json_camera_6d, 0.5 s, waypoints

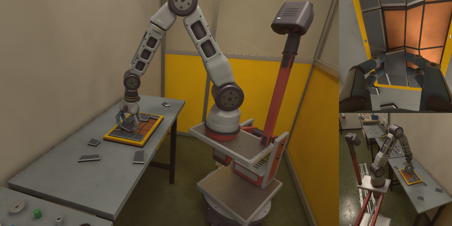R -210 63 1017, -17 85 51, 93 31 -21, 40, tips 19 -28 146, 18 28 146, -18 33 146, -18 -34 146. Base. Camera 546, 2 -90 -43
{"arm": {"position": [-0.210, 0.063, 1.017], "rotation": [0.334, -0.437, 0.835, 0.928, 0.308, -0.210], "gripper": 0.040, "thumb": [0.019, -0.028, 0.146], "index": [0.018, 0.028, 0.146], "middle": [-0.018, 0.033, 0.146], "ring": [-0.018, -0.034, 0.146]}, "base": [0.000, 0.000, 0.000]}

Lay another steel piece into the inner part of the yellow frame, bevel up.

{"arm": {"position": [-0.211, 0.072, 1.021], "rotation": [0.334, -0.437, 0.835, 0.928, 0.309, -0.210], "gripper": 0.025, "thumb": [0.019, -0.013, 0.142], "index": [0.018, 0.008, 0.140], "middle": [-0.018, 0.010, 0.140], "ring": [-0.018, -0.012, 0.141]}, "base": [0.000, 0.000, 0.000]}
